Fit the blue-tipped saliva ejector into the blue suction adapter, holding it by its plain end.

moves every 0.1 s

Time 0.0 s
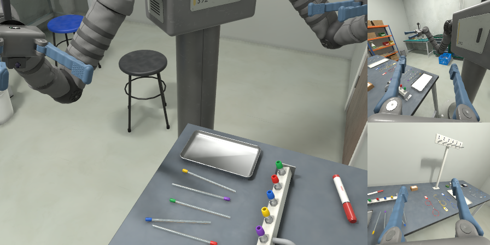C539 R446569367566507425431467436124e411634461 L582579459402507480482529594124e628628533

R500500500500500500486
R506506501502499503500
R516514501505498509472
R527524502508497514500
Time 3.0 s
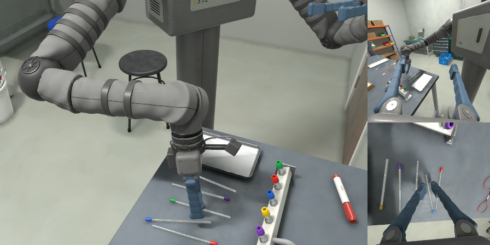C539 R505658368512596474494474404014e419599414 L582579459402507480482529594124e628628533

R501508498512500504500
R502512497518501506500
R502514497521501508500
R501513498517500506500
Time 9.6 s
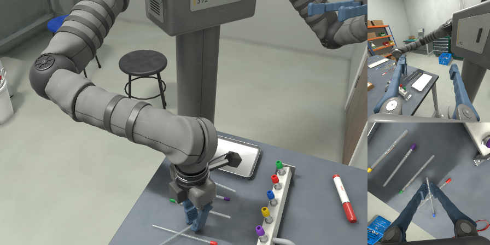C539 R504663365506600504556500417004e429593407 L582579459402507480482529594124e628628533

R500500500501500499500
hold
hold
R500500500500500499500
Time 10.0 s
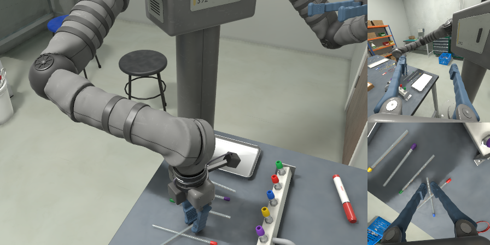C539 R504663365507600505556500417010e429593407 L582579459402507480482529594124e628628533

R500501499503500495500
R500502499506500491500
R500502499508500488500
R500502500509500487500
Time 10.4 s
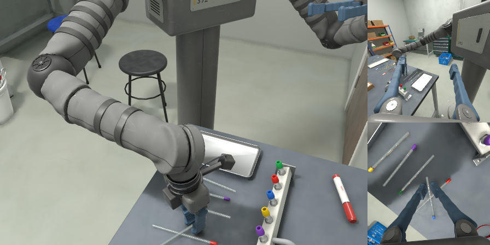C539 R504664365515598511556500417010e427594408 L582579459402507480482529594124e628628533

R500501500509500486500
R500501500508500487500
R500501500506500491500
R500501500503500495500
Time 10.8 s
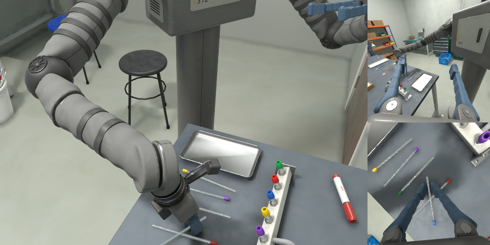C539 R504664365530593520556500417010e425596410 L582579459402507480482529594124e628628533

hold
R500500500500500500490
hold
hold
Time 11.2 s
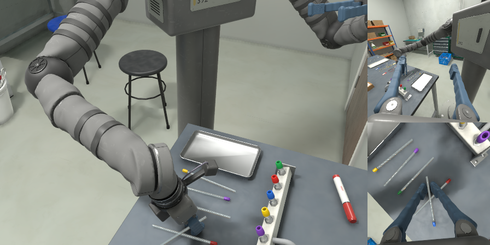C539 R504664365531593521556500417006e425596410 L582579459402507480482529594124e628628533

hold
hold
hold
R500494500499501502500
R500488501497503505500
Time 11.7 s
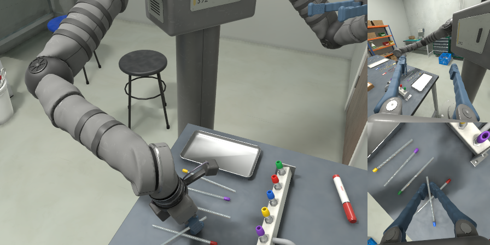C539 R504664365530593521556500417005e425596410 L582579459402507480482529594124e628628533

R502479502495505509500
R505473503493506513500
R510469505491507516500
R514468506490508517500
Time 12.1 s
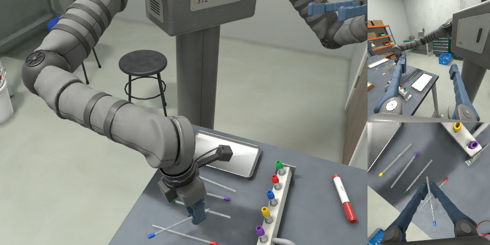C539 R505657365521597513551500414005e426591407 L582579459402507480482529594124e628628533

R519470508490509518500
R523472508490509518500
R526475509490509519500
R528478510490509519500e551468480
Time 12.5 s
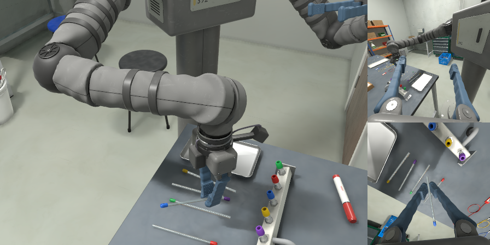C539 R513645369497600498540499408005e437584401 L582579459402507480483528594124e628628533

R529482510490509519500e557461482
R529484510490509519500e561457485
R528487510490509518500e566459491
R528490509490509518500e569462497
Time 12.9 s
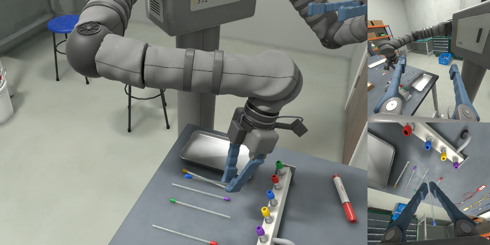C539 R523639372474596487530495405005e458570396 L582579459402507480483528594124e628628533

R527493508489508518500e572465504
R526496508489508518500e574469510
R523498507489508518500e575475517
R521500506490509518500e573485522
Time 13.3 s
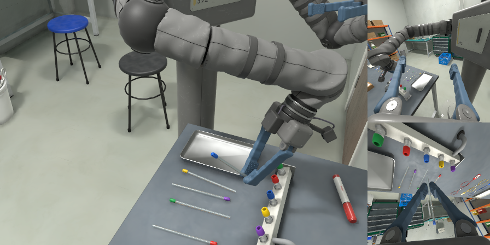C539 R532638375451585479522489403005e484559398 L582579459402507480483529594124e628628533

R518502505490509518500
R516504504490509518500
R514505503490507516500
R511505502491506514500
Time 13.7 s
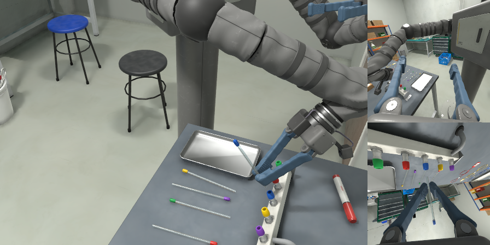C539 R538639376432569477514481403005e508560408 L582579459402507480483528594124e628628533

R507504502
hold
R501500500499500501500
hold
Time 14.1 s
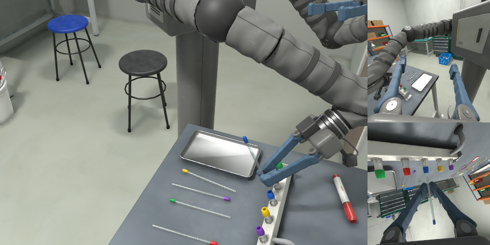C539 R540640377426563476513477403005e516563413 L582579459402507480482529594124e628628533

hold
R501503500
R502507499
R503509499
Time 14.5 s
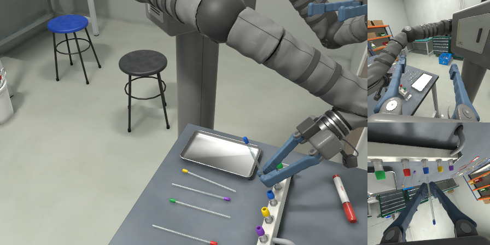C539 R540640377426562476513477403005e516564414 L582579459402507480482529594124e628628533

R504509498
R503506499
hold
hold
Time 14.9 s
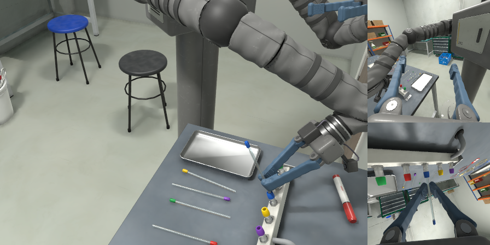C539 R541643376425562476512477403005e518566415 L582579459402507480482529594124e628628533

hold
R502505500
R503508499
R503510499
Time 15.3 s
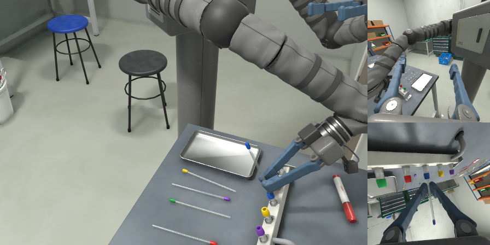C539 R541644376426562476512477403005e518567416 L582579459402507480482529594124e628628533

R503509499
R503508499
hold
hold
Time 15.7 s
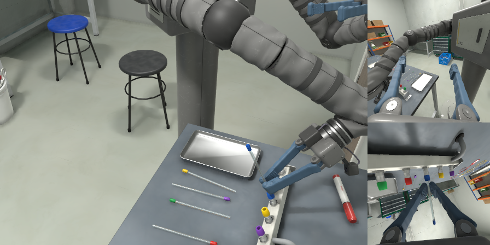C539 R542645376425562476512477403005e519569417 L582579459402507480482529594124e628628533

hold
R500502500
R500500500
R500499500
R500499501500500499500
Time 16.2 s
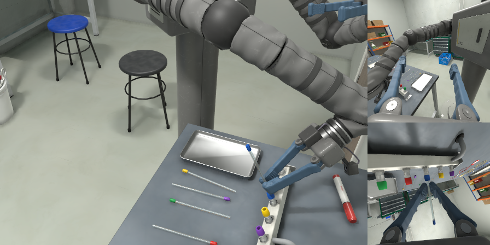C539 R542645376426562475513477403005e519568416 L583579459402507480482529594124e628628533

hold
hold
hold
R500500500501500500516
R500500500501500500520
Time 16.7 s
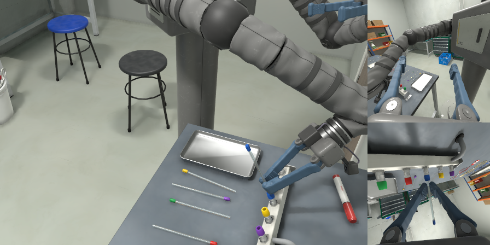C539 R542645376426563476513477403005e518568416 L582579459402507480482529594124e628628533

hold
R500500500500500500500
hold
hold
hold
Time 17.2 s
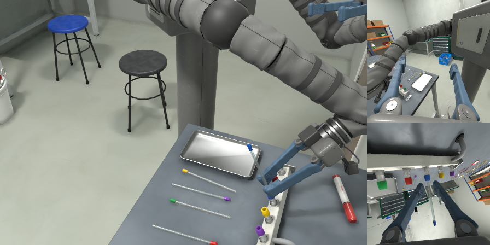C539 R542645376426563476513477403026e518568416 L582579459402507480482529594124e628628533

R501500500500500500504
R505497501
R511493503500500500504
R517484504
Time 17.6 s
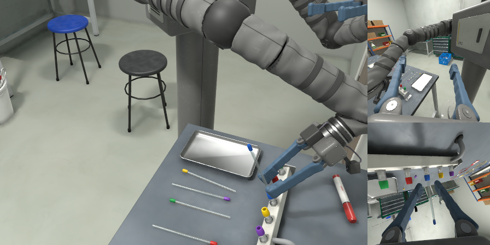C539 R543644376426563476513477403034e520568417 L582579459402507480482529594124e628628533

R522475505
R526464506
R527459506
R520468504
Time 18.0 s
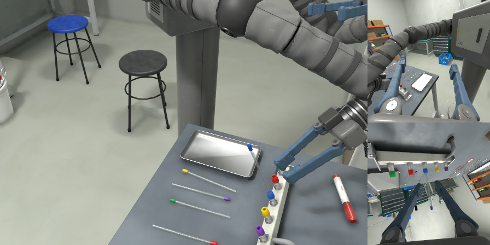C539 R552633378426563476512477403034e527563423 L582579459402507480482528594124e628628533

hold
R503496501
hold
R500500500
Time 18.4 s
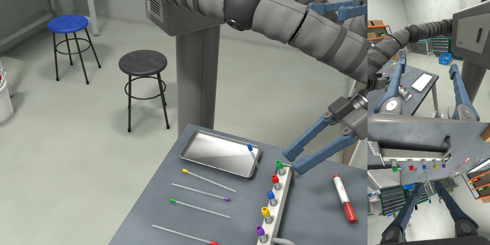C539 R554629379426563476512477403034e530562426 L582579459402507480482529594124e628628533

hold
hold
R500500500
hold
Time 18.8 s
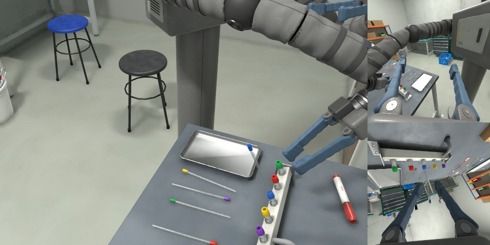C539 R554629379426563476513477403034e530562426 L583579459402507480482529594124e628628533

hold
hold
hold
hold
